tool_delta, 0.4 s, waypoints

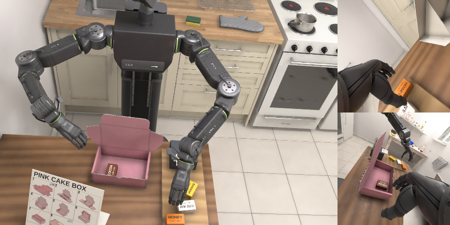R -257 1125 900, 7 98 16, 92 0 -40, 60, tips 12 3 105, 17 75 105, 3 75 105, -10 76 102, -23 78 91. L 143 1197 712, -4 99 -15, 28 16 95, 62, tips 13 -2 105, 18 -76 105, 3 -76 105, -11 -77 102, -23 -78 91. Base. Camera 2148, 7 72 69, 99 -10 0

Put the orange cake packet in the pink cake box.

R499499500500500500499i500500500m500500500r500500500l500500500 L479472541503493461501t500500500i500500500m500500500r500500500l500500500 B500500500
